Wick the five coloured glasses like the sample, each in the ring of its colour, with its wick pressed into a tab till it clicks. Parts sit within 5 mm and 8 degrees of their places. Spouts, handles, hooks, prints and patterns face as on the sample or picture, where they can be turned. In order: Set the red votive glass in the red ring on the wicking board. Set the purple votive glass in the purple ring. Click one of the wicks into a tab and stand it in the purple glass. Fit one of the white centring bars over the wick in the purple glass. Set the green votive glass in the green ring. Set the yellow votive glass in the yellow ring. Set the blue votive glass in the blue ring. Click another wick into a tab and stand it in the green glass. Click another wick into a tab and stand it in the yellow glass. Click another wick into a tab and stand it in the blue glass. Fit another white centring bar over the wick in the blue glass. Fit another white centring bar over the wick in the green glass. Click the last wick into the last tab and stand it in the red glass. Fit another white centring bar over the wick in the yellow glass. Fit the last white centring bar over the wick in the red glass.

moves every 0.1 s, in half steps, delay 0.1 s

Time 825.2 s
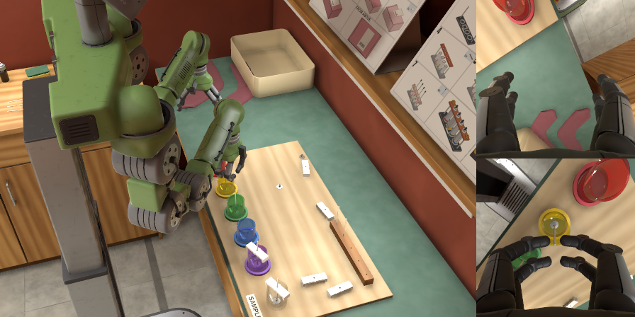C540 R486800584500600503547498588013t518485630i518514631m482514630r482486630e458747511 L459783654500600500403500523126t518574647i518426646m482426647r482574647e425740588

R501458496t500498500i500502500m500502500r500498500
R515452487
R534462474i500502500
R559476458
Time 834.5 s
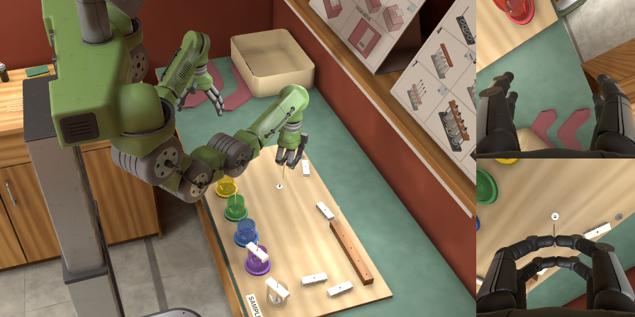C540 R533791586500600500547500588000t519492630i518506630m482506630r482494630e485731526 L459783654500600500403500523126t518574647i518426646m482426647r482574647e425740587

hold
R492506500
R487516504
R485524506499500498500
R487524506501500498500
R490522503501500498500
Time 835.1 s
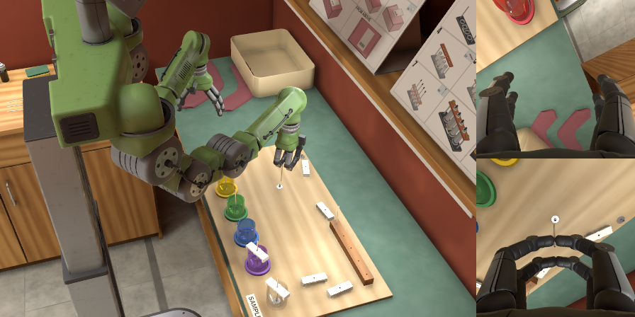C540 R531794587500600500547500588000t519492630i518506630m482506630r482494630e484732526 L459783654500600500403500523126t518574647i518426646m482426647r482574647e425740587

R495518497
R497514497
R499512496
R499508496
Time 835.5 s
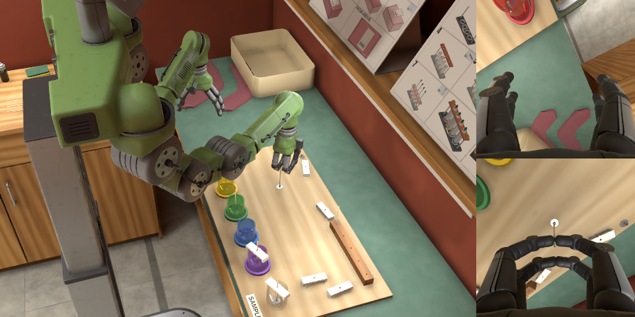C540 R530799588501600500547499588000t519492630i518506630m482506630r482494630e483734526 L459783654500600500403500523126t518574647i518426646m482426647r482574647e425740587

hold
hold
R497502497
R497506497
hold
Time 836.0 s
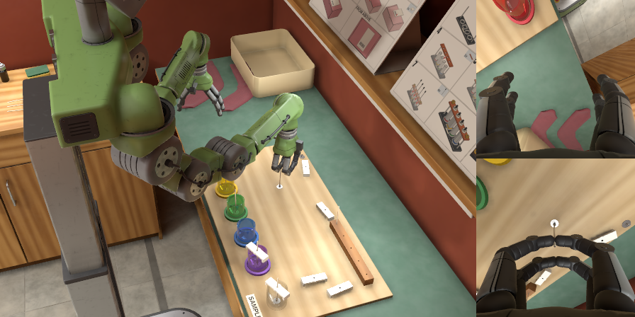C540 R530800588501600500547499588000t519492630i518506630m482506630r482494630e483734526 L459783654500600500403500523126t518574647i518426646m482426647r482574647e425740587

R499500498
hold
hold
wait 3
R498498499
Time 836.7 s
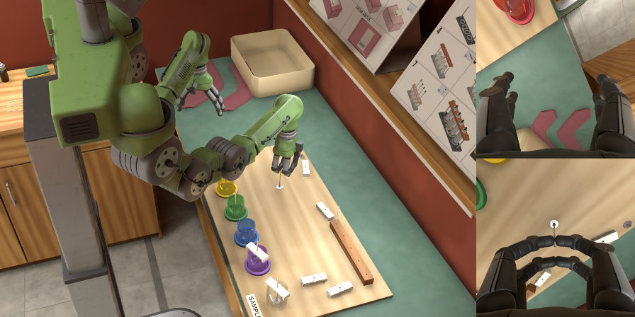C540 R530801588501600500547499588000t519492630i518506630m482506630r482494630e483734526 L459783654500600500403500523126t518574647i518426646m482426647r482574647e425740587

hold
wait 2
R499500496t500502499i501497498m500497498r500503498
Rt501500500i500499500m500499500r500501500
Rt500499500i500501500m500501500r500499500
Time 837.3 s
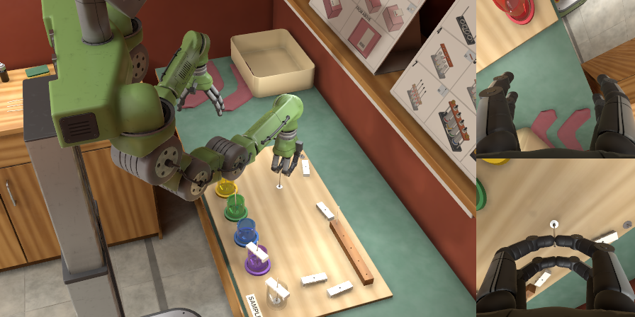C540 R530801588501600500547499588000t519492630i518507631m482506630r482494630e483734526 L459783654500600500403500523126t518574647i518426646m482426647r482574647e425740587

Rt500498500i500501500m500502500r500498500
Rt500498500i500502500m500502500r500498500
Rt500497500i500503500m500503500r500497500
Rt500495500i500507500m500506500r500494500
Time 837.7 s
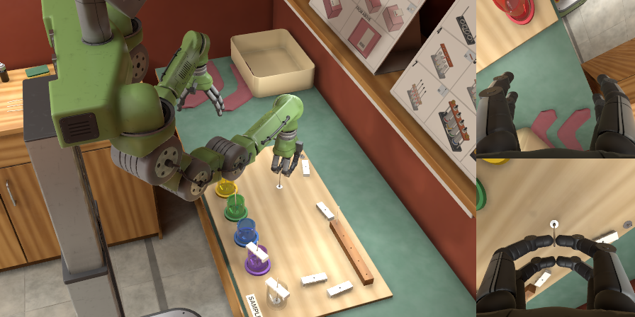C540 R530801588501600500547499588004t519489631i518509631m482509631r482491631e483734526 L459783654500600500403500523126t518574647i518426646m482426647r482574647e425740587

Rt499497500i500506500
Ri500504500m500504500r500496500
hold
Rr500499500
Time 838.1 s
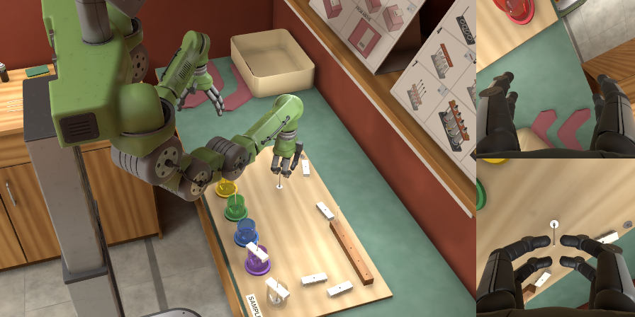C540 R530801588501600500547499588013t518486631i518514631m482514631r482486631e483734526 L459783654500600500403500523126t518574647i518426646m482426647r482574647e425740587

hold
hold
hold
hold
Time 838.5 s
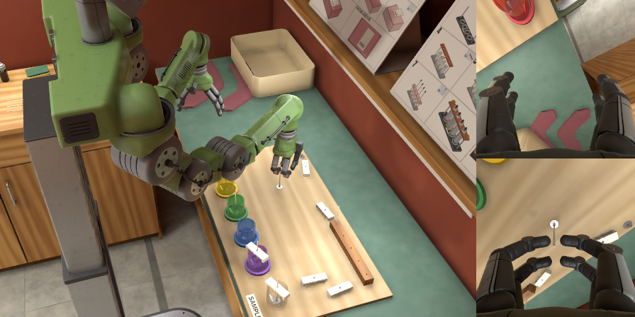C540 R530801588501600500547499588013t518486631i518514631m482514631r482486631e483734526 L459783654500600500403500523126t518574647i518426646m482426647r482574647e425740587

hold
hold
hold
hold
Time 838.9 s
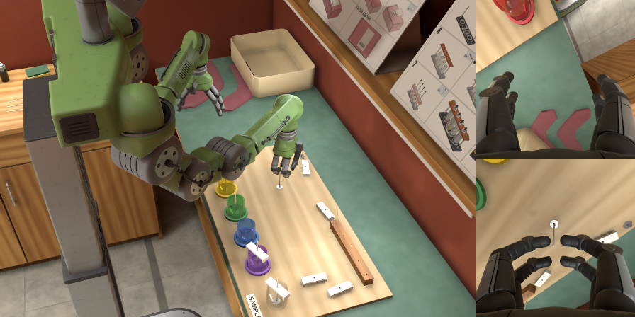C540 R530801588501600500547499588013t518486631i518514631m482514631r482486631e483734526 L459783654500600500403500523126t518574647i518426646m482426647r482574647e425740587

hold
hold
hold
hold
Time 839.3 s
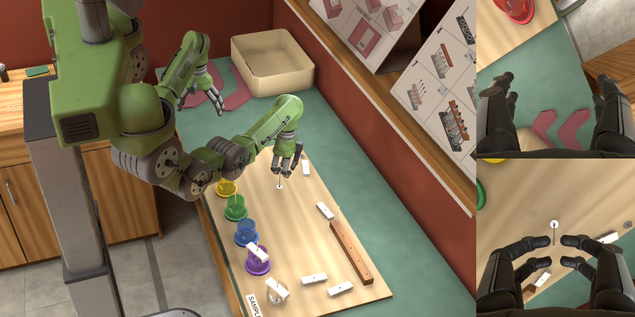C540 R530801588501600500547499588013t518486631i518514631m482514631r482486631e483734526 L459783654500600500403500523126t518574647i518426646m482426647r482574647e425740587

hold
hold
R499496496
R498496494
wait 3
Rt500503500i500497500m500497500r500503500
Rt500505500i500495500m500495500r500505500
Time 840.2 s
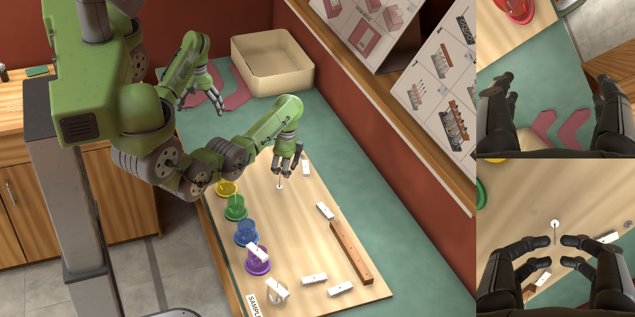C540 R530801588501600500547499588012t518486631i518514631m482514631r482486631e483734526 L459783654500600500403500523126t518574647i518426646m482426647r482574647e425740587

Ri500495500m500495500r500505500
Rt500504500i500495500m500495500r500505500
Rt500504500i500495500m500495500r500505500
Ri500495500m500495500r500505500
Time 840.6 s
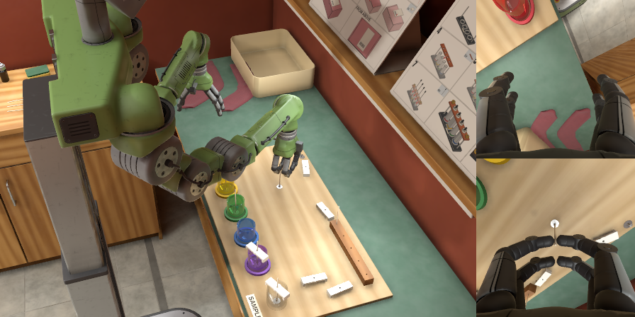C540 R530801588501600500547499588001t518492631i518509631m482508631r482492631e483734526 L459783654500600500403500523126t518574647i518426646m482426647r482574647e425740587

Rt500500499i500497498m500498498r500502498
Rt500503497i500492494m500493495r500507495
Rt500507494i500487490m500488491r500512491
Rt500508494i500487491m500487491
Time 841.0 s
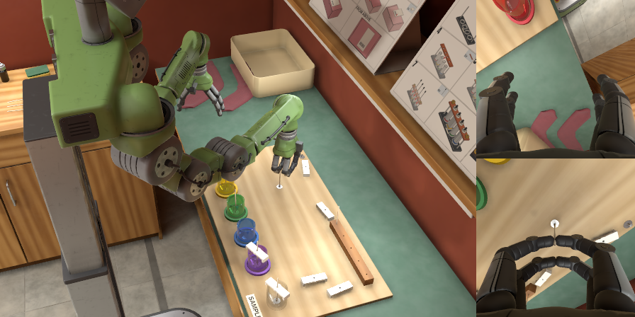C540 R530801588501600500547499588000t518492630i518507630m482506630r482494630e483734526 L459783654500600500403500523126t518574647i518426646m482426647r482574647e425740587

Rt500509495m500487492r500513492
Ri500487493
hold
Ri500487492
hold
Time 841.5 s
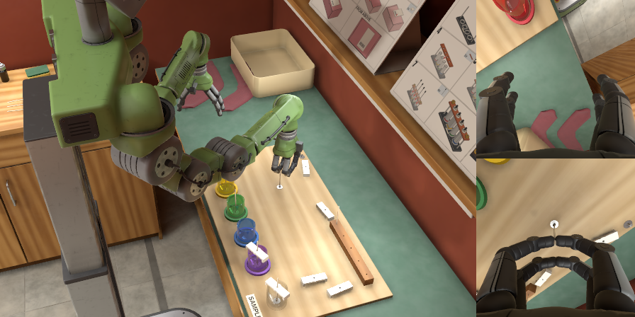C540 R530801588501600500547499588000t518493630i518506630m482506630r482494630e483734526 L459783654500600500403500523126t518574647i518426646m482426647r482574647e425740587

hold
R499498496
hold
R501498496502500501500
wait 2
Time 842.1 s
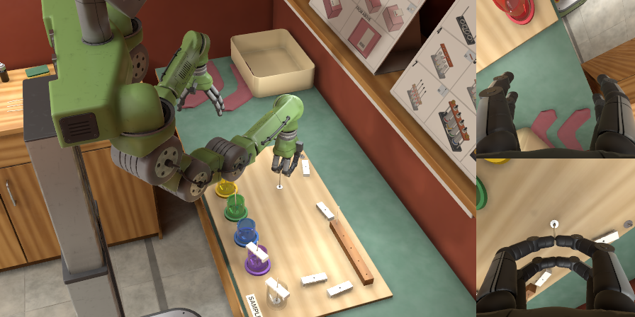C540 R531801588501600501547499588000t518493630i518506630m482506630r482494630e483734526 L459783654500600500403500523126t518574647i518426646m482426647r482574647e425740587

hold
R498502499
R498504499
R497506497
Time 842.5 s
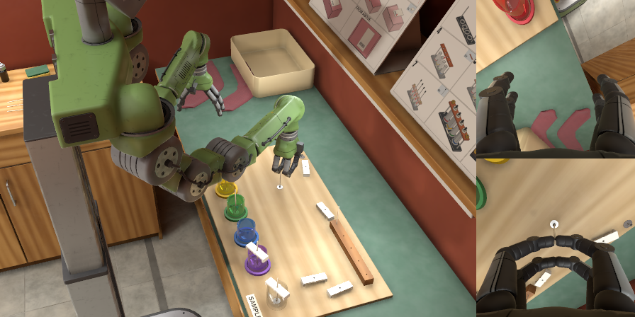C540 R531801588501600501547499588000t518493630i518506630m482506630r482494630e483734525 L459783654500600500403500523126t518574647i518426646m482426647r482574647e425740587

R497506497
hold
hold
hold
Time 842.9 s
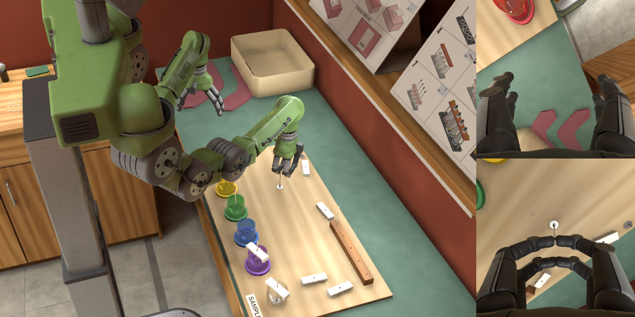C540 R531802588501600501547499588000t518493630i518507630m482506630r482494630e483734526 L459783654500600500403500523126t518574647i518426646m482426647r482574647e425740587

hold
hold
hold
hold
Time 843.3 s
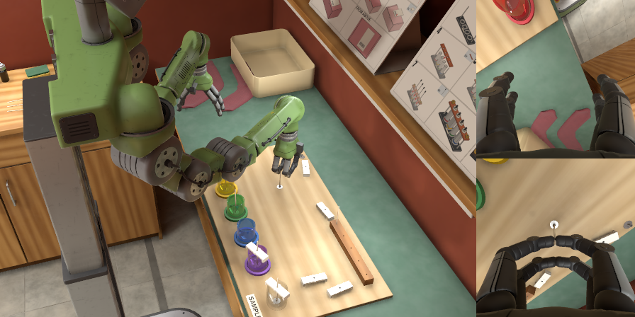C540 R531802588501600501547499588000t518493630i518506630m482506630r482494630e483734526 L459783654500600500403500523126t518574647i518426646m482426647r482574647e425740587

R498492494
R498478494
R495458491
R489442482
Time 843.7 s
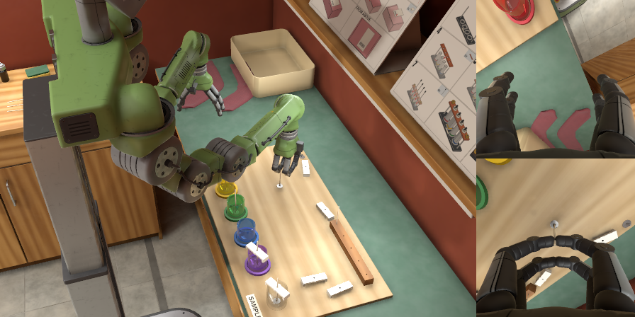C540 R531799588501600501547499588000t518493630i518506630m482506630r482494630e483734525 L459783654500600500403500523126t518574647i518426646m482426647r482574647e425740587

R478436458
R466438433
R455450413498500501500
R449464402
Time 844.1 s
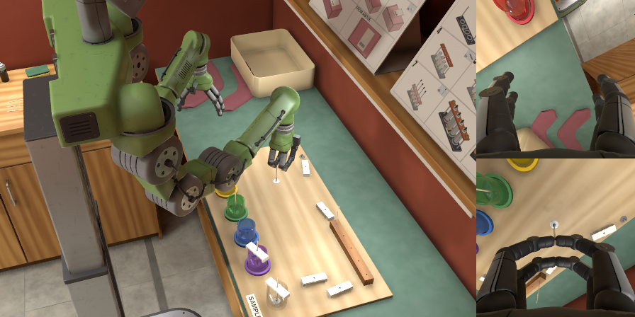C540 R526787578501600502547498588000t518493630i518506630m482506630r482494630e479737519 L459783654500600500403500523126t518574647i518426646m482426647r482574647e425739587

R448476396
R445484395
R446488397
R445490395
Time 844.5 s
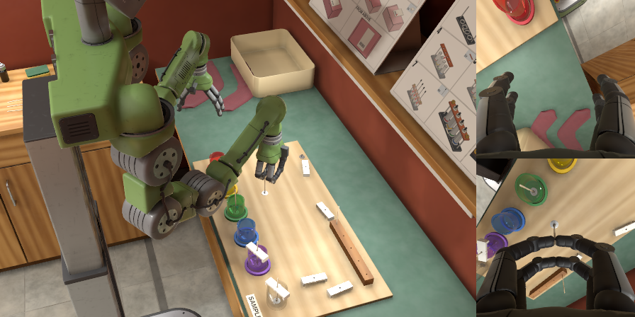C540 R515782558501600502547498588000t518493630i518506630m482506630r482494630e468742503 L459783654500600500403500523126t518574647i518426646m482426647r482574647e425739587

R447494394
R448498398
R457506414
R467510435
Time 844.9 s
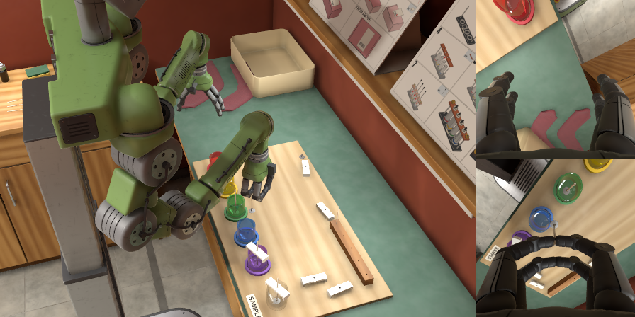C540 R505781538501600502547498588000t518493630i518506630m482506630r482494630e455744486 L459783654500600500403500523126t518574647i518426646m482426647r482574647e425739588

R481512462
R491508484
hold
R499502498
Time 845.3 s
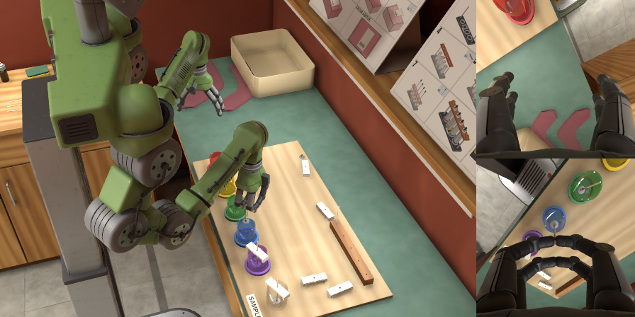C540 R501782532501600501547499588000t518493630i518506630m482506630r482494630e449745479 L459783654500600500403500523126t518574647i518426646m482426647r482574647e425740588

hold
hold
hold
R497516497
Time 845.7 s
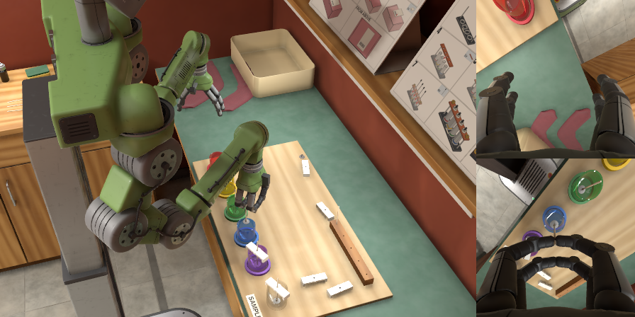C540 R501783532501600501547499588000t518493630i518506630m482506630r482494630e450745480 L459783654500600500403500523126t518574647i518426646m482426647r482574647e425740588

R497534497502500499500e491516490
R498554499e488524489 Le500498500
R498562499
R499556498
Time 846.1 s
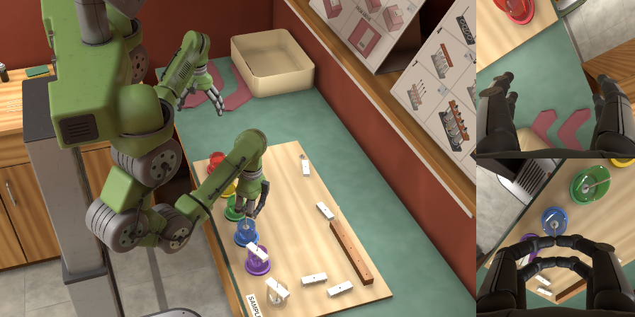C540 R501791532501600501547499588000t518493630i518506630m482506630r482494630e448748478 L459783654500600500403500523126t518574647i518426646m482426647r482574647e425739588

R499540498501500498500
R499528498
R497520497t500507495i500490494m500490494r500510494
R497510497t500502498i500496498m500496498r500504498
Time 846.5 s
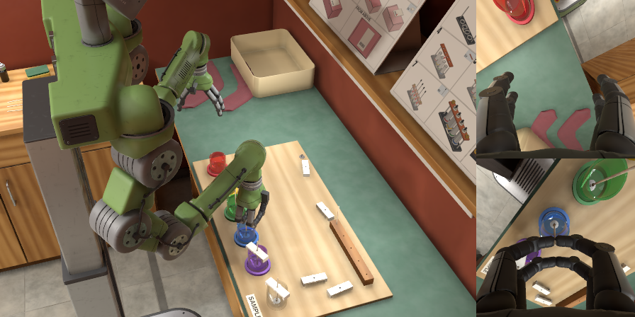C540 R501799532501600501547498588000t518493630i518506630m482506630r482494630e447753477 L459783654500600500403500523126t518574647i518426646m482426647r482574647e425739588

Rt500499500i500501500m500501500r500499500
Rt500498500
Rt500498500i500502500m500502500r500498500
Rt500498500i500502500m500502500r500498500
Rt500494500i500507500m500506500r500494500
Rt500496500i500506500m500506500r500494500
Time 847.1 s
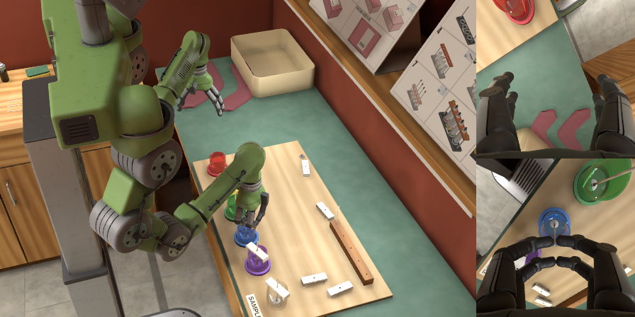C540 R501800532502600502547498588003t518490630i518509630m482508630r482492630e447753477 L459783654500600500403500523126t518574647i518426646m482426647r482574647e425739588

hold
hold
hold
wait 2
R499478498
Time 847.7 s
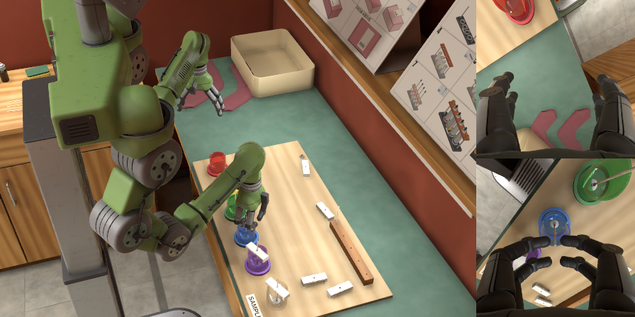C540 R501800532502600501547498588013t518486630i518515631m482514630r482486630e447753477 L459783654500600500403500523126t518574647i518426646m482426647r482574647e425739588

R501460496t501497500i500503500m500503500r500497500
R511456487500494500500t501491500i500508500m500509500r500491500
R523468473500488500500t500490501i500509500m500510500r500490500
R547482452500480500500t500493501i500507500r500492501
